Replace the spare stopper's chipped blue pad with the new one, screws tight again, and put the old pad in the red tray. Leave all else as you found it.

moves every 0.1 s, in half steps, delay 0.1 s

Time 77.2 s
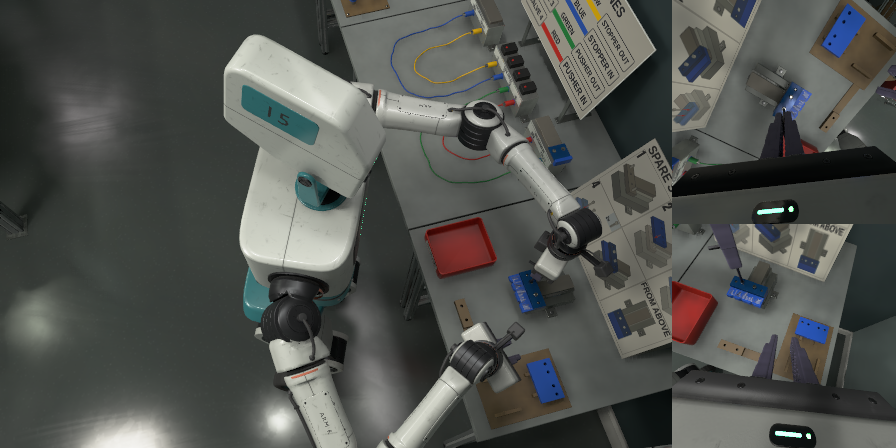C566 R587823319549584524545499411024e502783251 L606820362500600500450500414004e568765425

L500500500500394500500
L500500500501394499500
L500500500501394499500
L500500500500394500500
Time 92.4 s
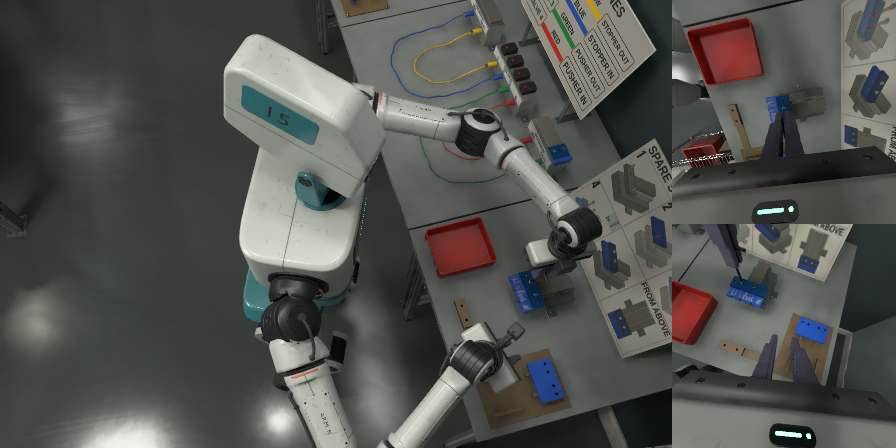C566 R587823319549584524545499411024e502782250 L606820362500600500598500522004e568769424

L500492500500506500500
L501488499500514500500
L501490496500534500500
L504496493499556501500
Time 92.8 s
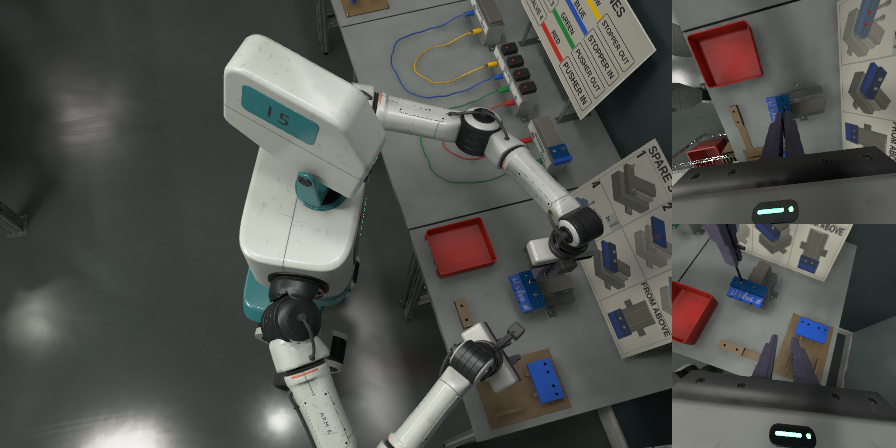C566 R587823319549584524545499411024e502782250 L606818361500600500599500517004e568768423

L504498493499580501500
L500500494499598499500
L500500494499604499500
L501500496499606499500
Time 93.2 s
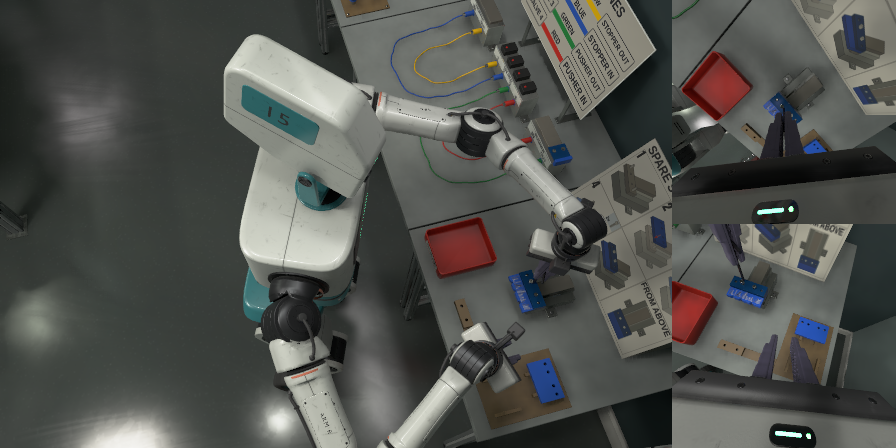C566 R587823319549584524545499411024e502782250 L606818360499600500591501459004e568767422

L501500496500606500500
L501498496500606500500
L501498493500608500500
L500500494499608499500
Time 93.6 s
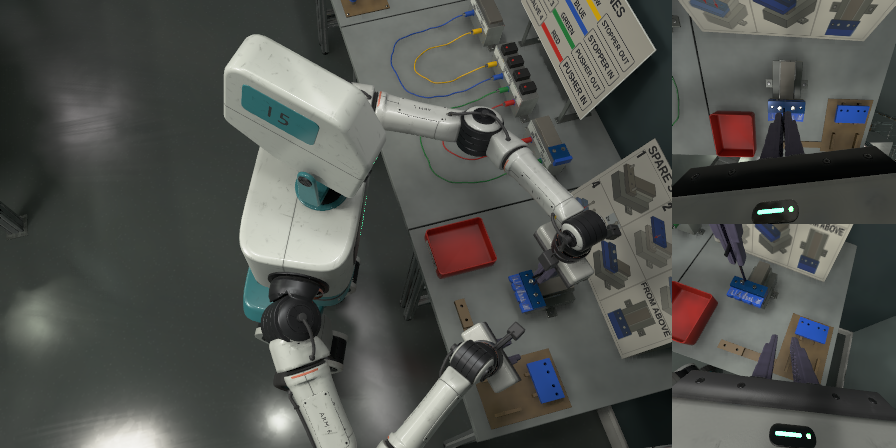C566 R587823319549584524545499411024e502782250 L607818359500600500533500405004e568765421

L503500497497606500500
L503500497500606500500
L501500496500608500500
L500500494500608500500
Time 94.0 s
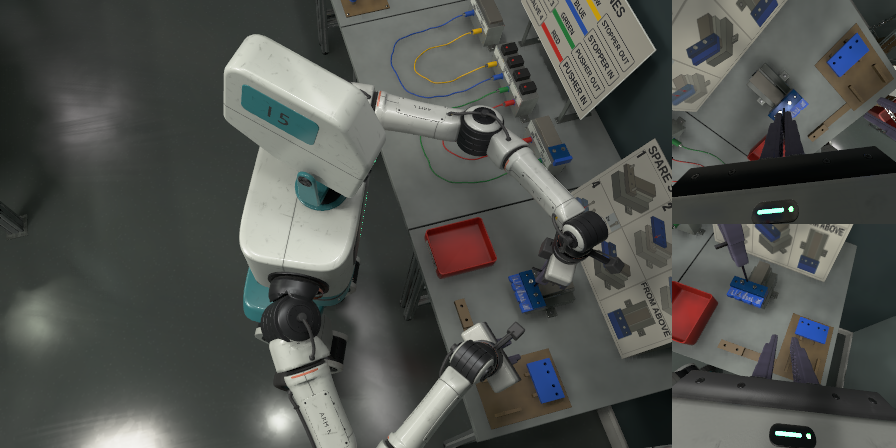C566 R587823319549584524545499411024e502782250 L607818358500600500452500412004e567763421

L500500494500606500500
L501500496500606500500
L501500496499606501500
L501500496499608501500
